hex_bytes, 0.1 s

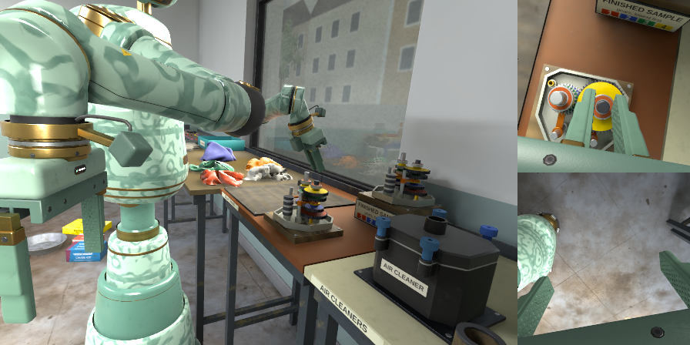R -193 173 269, 0 100 0, 4 0 -100, 110. L 181 151 818, 46 87 20, 41 0 -91, 19. Base. Camera 338, 1 21 98, 100 -6 0

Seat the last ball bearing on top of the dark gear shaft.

80080080080080080000082170A7C3800800800D49800800800
